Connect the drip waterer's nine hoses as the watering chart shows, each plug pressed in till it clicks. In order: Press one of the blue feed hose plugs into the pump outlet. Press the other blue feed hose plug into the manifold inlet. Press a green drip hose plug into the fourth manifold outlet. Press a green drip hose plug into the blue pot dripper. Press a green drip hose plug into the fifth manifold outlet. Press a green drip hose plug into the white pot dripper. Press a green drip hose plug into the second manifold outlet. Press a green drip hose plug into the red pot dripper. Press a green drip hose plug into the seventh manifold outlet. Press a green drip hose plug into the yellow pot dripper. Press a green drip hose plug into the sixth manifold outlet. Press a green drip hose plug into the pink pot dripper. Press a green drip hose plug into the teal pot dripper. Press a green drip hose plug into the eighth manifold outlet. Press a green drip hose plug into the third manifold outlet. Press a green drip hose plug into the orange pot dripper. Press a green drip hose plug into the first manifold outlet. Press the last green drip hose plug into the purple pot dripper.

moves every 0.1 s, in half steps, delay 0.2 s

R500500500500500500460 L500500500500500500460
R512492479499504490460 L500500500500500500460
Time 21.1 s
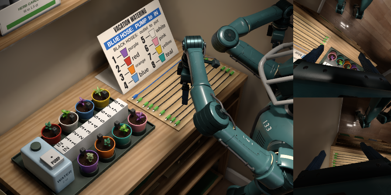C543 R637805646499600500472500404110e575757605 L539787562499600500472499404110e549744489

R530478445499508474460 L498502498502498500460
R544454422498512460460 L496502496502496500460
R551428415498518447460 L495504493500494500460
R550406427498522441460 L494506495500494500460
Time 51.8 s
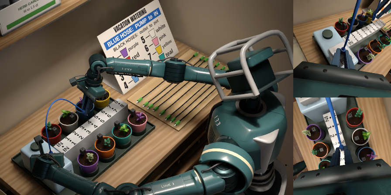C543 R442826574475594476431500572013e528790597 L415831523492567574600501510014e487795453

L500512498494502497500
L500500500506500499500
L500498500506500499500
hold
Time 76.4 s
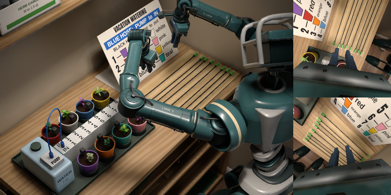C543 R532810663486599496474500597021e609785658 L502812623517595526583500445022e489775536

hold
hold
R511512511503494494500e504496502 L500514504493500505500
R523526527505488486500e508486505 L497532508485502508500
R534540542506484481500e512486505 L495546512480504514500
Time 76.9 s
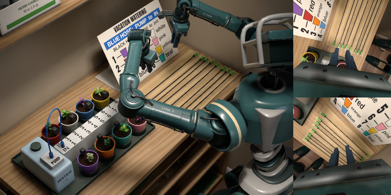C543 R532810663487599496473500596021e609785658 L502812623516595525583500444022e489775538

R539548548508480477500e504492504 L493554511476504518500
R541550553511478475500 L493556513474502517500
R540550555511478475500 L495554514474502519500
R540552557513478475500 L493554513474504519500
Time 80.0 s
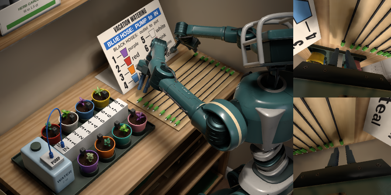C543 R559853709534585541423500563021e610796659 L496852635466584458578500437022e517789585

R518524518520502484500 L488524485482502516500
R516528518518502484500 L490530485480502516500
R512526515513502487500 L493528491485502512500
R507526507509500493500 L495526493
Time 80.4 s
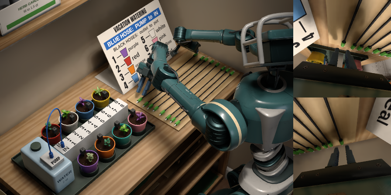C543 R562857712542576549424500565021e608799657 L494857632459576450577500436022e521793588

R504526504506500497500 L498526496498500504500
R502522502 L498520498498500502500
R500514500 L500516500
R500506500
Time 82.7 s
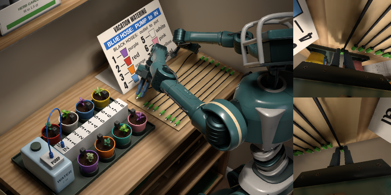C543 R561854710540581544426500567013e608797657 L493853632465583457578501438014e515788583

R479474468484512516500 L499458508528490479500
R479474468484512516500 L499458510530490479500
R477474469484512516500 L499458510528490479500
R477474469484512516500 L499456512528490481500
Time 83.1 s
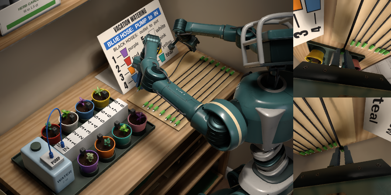C543 R557848704533589532431500572013e609793658 L493844634480594472582500443014e505782574

R477474469486512517500 L499452514530488481500
R477472471486514517500 L499450514530488483500
R475472473486514517500 L497452514528488485500
R478478478490514515500 L497458514524488486500
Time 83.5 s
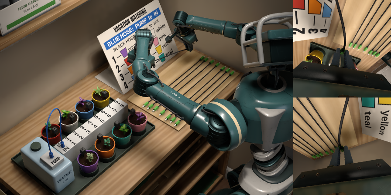C543 R552842697524595519438500578013e609790658 L493834636496600493587500450014e499778564

R486484482493512511500 L497468512519490490500
R493490491495506508500 L497482506511494495500
hold
hold
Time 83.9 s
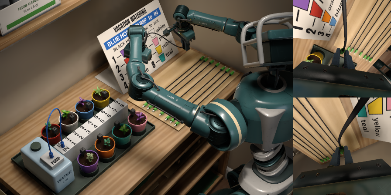C543 R548837693516598510446500584013e610789659 L493826639504599510590501457014e496777559

hold
hold
hold
B500500501
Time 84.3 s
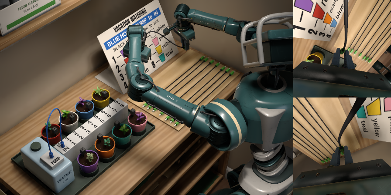C543 R548837693515598510446500584013e610789659 L493826639504599510591500458014e496777559

B500502509
B500505523
B500509538
B499512552
B499514562
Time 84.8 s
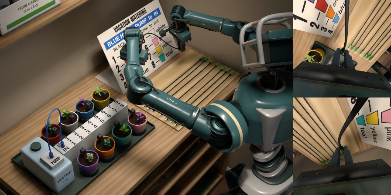C543 R538837687515598510441500580013e601789657 L486826630503599510593501464014e494777550

B499514567
B499514568
B499514565
L502500500 B499513558
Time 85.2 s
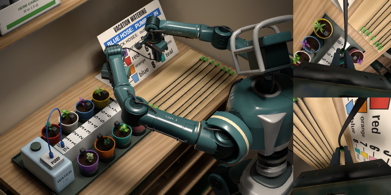C543 R504837661512598514424500565013e575789647 L466826593501599511599500486014e492777521

B499511547
B500507534
B500503518
hold
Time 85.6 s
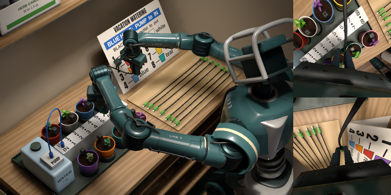C543 R487837642510598515416500554013e558789637 L458826570500599511600500499014e494777500

hold
hold
hold
hold
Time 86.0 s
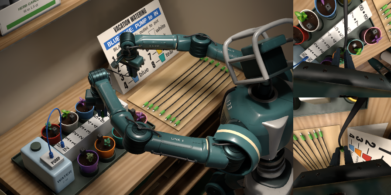C543 R487837642510598515416500554013e557789637 L458826570500599511600500499014e494777499

hold
hold
R497498494496502504500 L496502504508496499500
R491494487491506505500 L491502505516492500500
R486490482489508507500 L489504509524488501500
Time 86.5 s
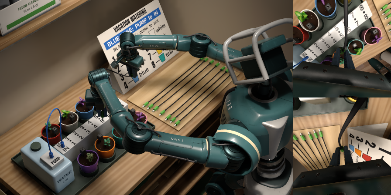C543 R487837642510598515416500555013e557789637 L458826570500599512600500499014e494777498

R482488478487510511500 L487504513530488501500
R480486478487512513500 L483504512532488501500
R480486480485512512500 L481502512532488501500
R478486478485512512500 L479500510532490503500
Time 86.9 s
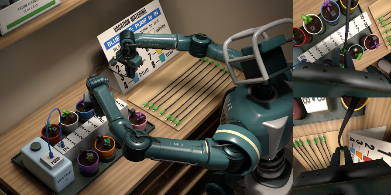C543 R484835638504600505420500560013e557788636 L455827572497595530600500508014e493782490

R478486480485512512500 L479498508534490504500
R478484478486512515500 L477498506534490506500
R476482477486512515500 L475498505532490505500
R476482479486512515500 L475502507528492505500
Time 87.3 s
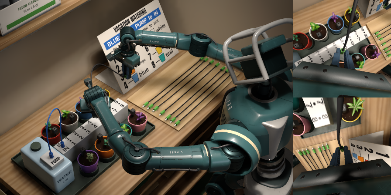C543 R479832633495600494426500567013e557788637 L451827575492585552599500516014e494787481

R476482481486512515500 L479510508524494505500
R478484484489510513500 L485518508518494504500
R481488486491508511500 L489520507512496503500
R487492489493506507500 L493518507
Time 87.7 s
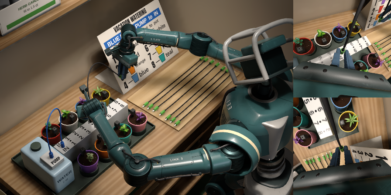C543 R474828628483597485433500574013e558788638 L446828576485573567598500521014e495793476

R492494495496504504500 L497514506
R496496498 L500510504
R498498498498500502500 L500506502
hold
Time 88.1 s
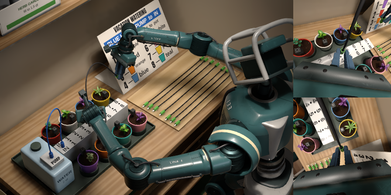C543 R471826626478596481436500577013e558788638 L445832578484570570597500522014e495795477

hold
hold
hold
L505516494
L509532489
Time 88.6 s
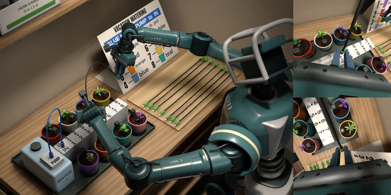C543 R471826626477595480436500577013e558788638 L445832578484570569597500522014e495795477

L507532491
L502522496
L500518500
L500516500
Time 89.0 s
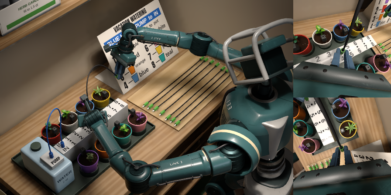C543 R471826626477595480436500577013e558788638 L446838576484570570597500522014e495798475

L500514500
L500516498
L500520498
L499526494498498498500
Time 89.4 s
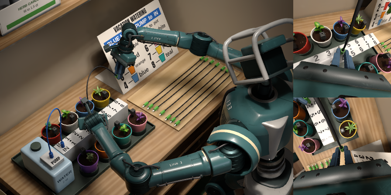C543 R471826626477595480436500577013e558788638 L446841576484570570597500522014e496799475

L499530494
L499534494
L499534494
L499524494
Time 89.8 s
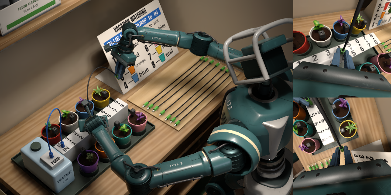C543 R472826626477595480436500577013e558788638 L446843576484568571597500523014e496801475

L498512496
L498502498
L498500498
hold
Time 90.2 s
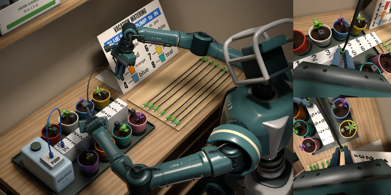C543 R471826626477595480436500577013e558788638 L446844577484569571597500523014e496801475

hold
hold
L498500496500500502510
L498500496500500502508
hold
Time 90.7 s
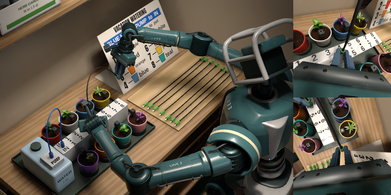C543 R471826626477595480436500577013e558788638 L446844577484570570597499523014e496800475

hold
L500498500
R498500500 L500496498
R494500495500502502500 L503488492
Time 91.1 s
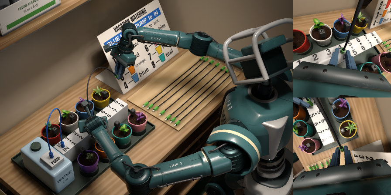C543 R471826626477595480436500577013e558788638 L446844576484570570597500523022e496800475

R489498491497504506500 L506478485
R478494482495508510500 L513466471498500500500
R465492470491510513500 L525456458e511468455
R452490459486512519500 L538456446496502498500e518466442
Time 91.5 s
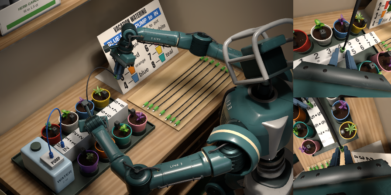C543 R469826625474594480437500578013e557789637 L447840573484570570597500523022e497798471

R439488449483512524500 L553466437492504497500e525476436
R431486444483512528500 L563476436490504497500
R429486444483512530500 L567482439492504497500
R431488448485512529500 L560486450492504499500
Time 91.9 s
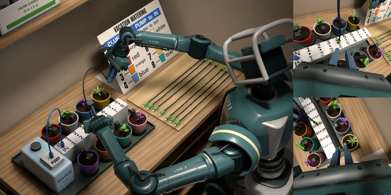C543 R456823613456585472446500584013e554791632 L459831559486573566598500521022e502792457

R438494455487512525500 L550492467494504499500
R449504464490508521500 L538496482496504498500
R460518476493506513500 L527498491498504498500
R473524485497504508500 L519498496
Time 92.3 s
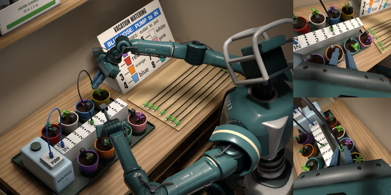C543 R444822604441574468452500588013e551793625 L469829552487576564598500519022e507791448

R485522492500502504500 L510500499498502500500
R494514497 L506500501
R498508500
R498504500
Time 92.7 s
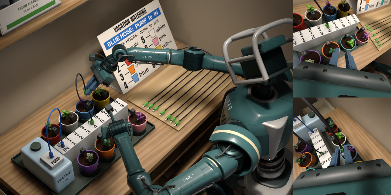C543 R439826601436570467454500589013e549795620 L472829551489577563598500518022e508791447

L500500500
hold
hold
hold
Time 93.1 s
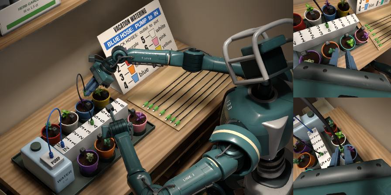C543 R439827601436570468454500589013e549795619 L473829551489577563598500517022e508791447

hold
hold
L500500502
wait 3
R509516495
R515532492
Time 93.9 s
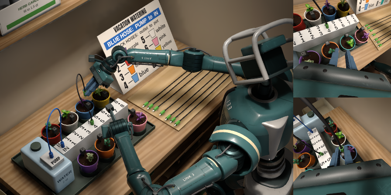C543 R439827601436570468454500589013e549795619 L473829551489577563598500517022e508791448

R511532495498500500500
R504524498
R500518498
R500516500
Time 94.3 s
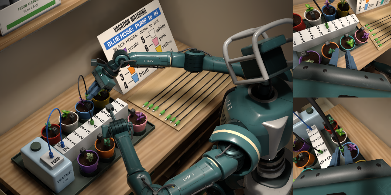C543 R441832600436570467454500589013e551800624 L473829551489577563598500517022e508791448

R500516500
R502516500
R502520500
R502528500
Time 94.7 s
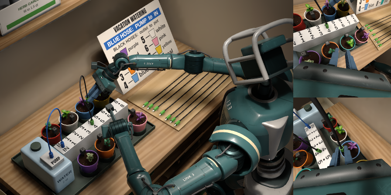C543 R441835599436569467454500589013e551802624 L473828551489577563598500517022e508791448

R502532500
R504536502
R502534502
R502526502
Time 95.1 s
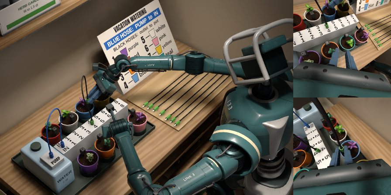C543 R441838599435568467454500589013e552804624 L473828551489577563598500517022e508791448

R500516500
R498506500
R498504500
hold
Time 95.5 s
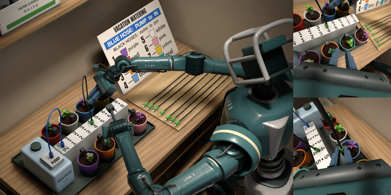C543 R441838600436569467454500589013e552803624 L473829551489577563598500517022e508791448

L500500500
hold
R500504500502500500510
R500504500502500500508
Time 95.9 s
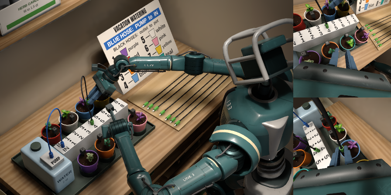C543 R441838600436569467454500589013e551803623 L473829551489577563598500517022e508791448

hold
hold
hold
R502498500
R506494501 L502500502500502500500
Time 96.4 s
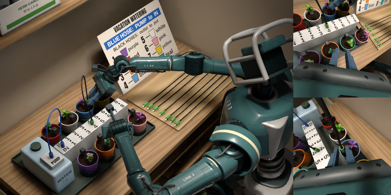C543 R441838600436570468454500589021e551803624 L473829551489577563598500517022e508791448

R513482507500500498500 L504500504496504500500
R525470513500498496500 L507500507492504497500
R542460521503496492500 L511498509486506497500
R559454528508494485500 L515498512482508498500
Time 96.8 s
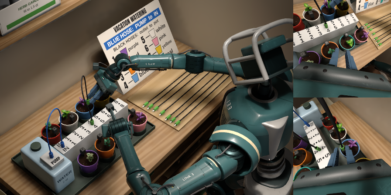C543 R444834601437571467454500589021e553802628 L473829552491579561599500515022e507790449

R573456536512492477500 L516496516480508498500
R580462539515488471500 L516496516478510498500
R579468536517488468500 L517498514478510498500
R573474534519488468500 L515496514478510500500
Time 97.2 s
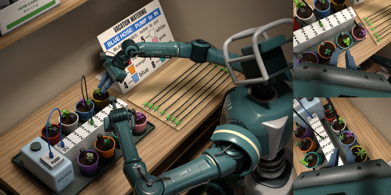C543 R459825609450582471449499586021e559795639 L477828555496587549600500509022e502788457

R569478531519486468500 L515496512480508500500
R565478533519486468500 L513494513482508500500
R561478533521486470500 L513494511482508500500
R557480530521484472500 L511494511482508500500
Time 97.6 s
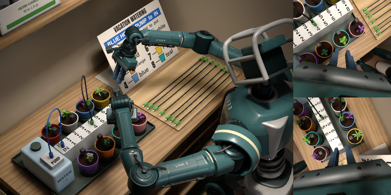C543 R474820616473594481440500580021e561787642 L480827558499594535600500502022e498784466

R548482525519486476500 L509496509484508500500
R534488520514488481500 L505496507488506501500
R517494510507492489500 L504498502
R506498503
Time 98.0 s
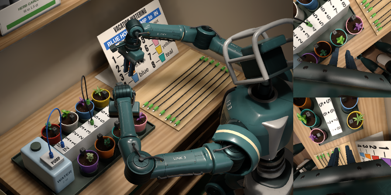C543 R484816622491599492432500574021e561781641 L482826560501597524600500497022e496781474

hold
hold
B500500499
B500500492
B500499479
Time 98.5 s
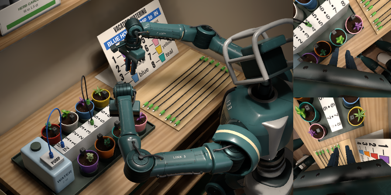C543 R485816622493600493431500573021e561781641 L482826560501597524600500496022e496781474

B500499464
B500499452
B500499442
B500499434
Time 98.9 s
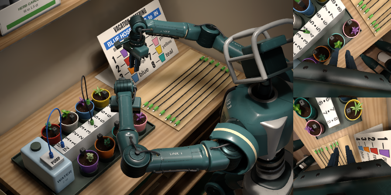C543 R492816632493600494437500578021e571781645 L484826570503597524599500489022e490781486

B500499430
B500499429
B500499432
B501499438
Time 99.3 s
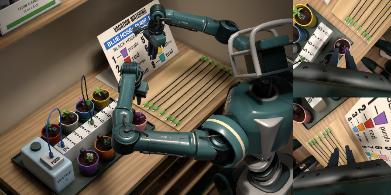C543 R514816654491600495454500589021e595781651 L493826595507597522595500469022e482781512

B501499447
B500499458
B500499472
B500500487
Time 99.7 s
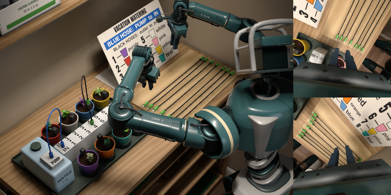C543 R536816670491600497471500596021e614781652 L505826615511597521588500452022e479781534

hold
hold
hold
hold
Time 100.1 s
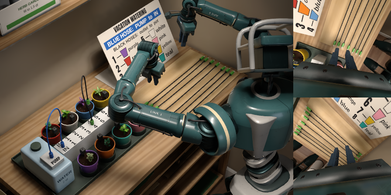C543 R541816672491600497475500597021e616781652 L508826619512597520586500449022e479781537

R512508505503496494500 L500510502494502503500
R523518512503490486500 L498520504487502507500
R534528522506484479500 L497528508483504510500
R539534526509480475500 L495534508478504514500
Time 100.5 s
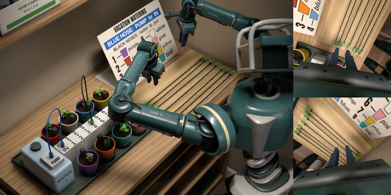C543 R543817673494600498472500596021e616781652 L508827619510598517585500448022e480781540

R539540530509478475500 L495538510476506516500
R539544534511478475500 L495536510474506517500
R536546536512478477500 L495536512474506519500
R536548538512478479500 L495536512474506519500
